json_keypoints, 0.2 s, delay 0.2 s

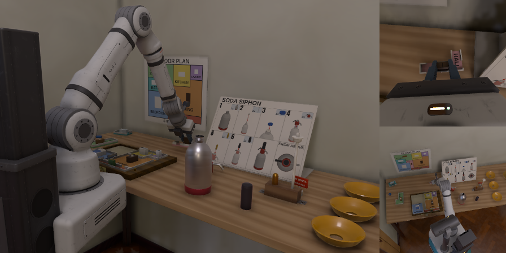R 666 -157 73, 63 -10 -77, -16 -99 0, 27. Base. Camera -632 -532 422, 94 26 -21, 27 -96 2
{"arm": {"points": [590.1, -145.0, 164.9, 669.8, -133.9, 72.8, 662.4, -180.2, 72.8]}, "base": [0.0, 0.0, 0.000]}

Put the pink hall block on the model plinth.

{"arm": {"points": [592.5, -137.7, 168.3, 670.0, -137.4, 76.2, 667.5, -157.3, 76.2]}, "base": [0.0, 0.0, 0.001]}
